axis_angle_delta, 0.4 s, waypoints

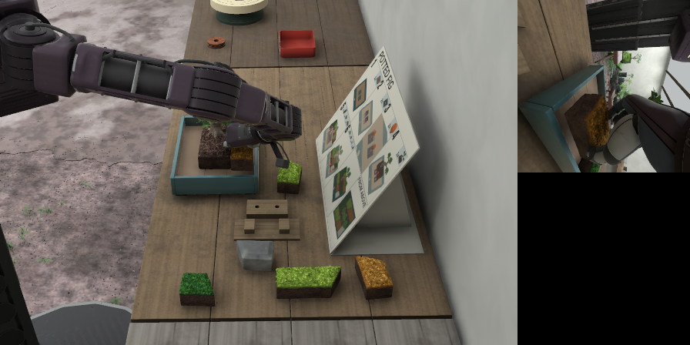R 485 -119 101, 36 62 -69, -87 50 0, 28, tips 13 11 104, 13 66 105, 6 37 53, -8 36 47, -18 35 42. Base. Camera -94 -1248 957, 39 71 -59, 87 -50 -2

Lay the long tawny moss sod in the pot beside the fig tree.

position: 0.0 0.0 -1.6; rotation: 0.88 -0.47 0.02 0.4; gripper: 1.3; thumb: 0.0 1.6 -0.3; index: 0.1 -1.5 -0.3; middle: 0.0 0.0 0.0; ring: 0.0 0.0 0.0; little: 0.0 0.0 0.0
base: 0.0 0.0 0.0
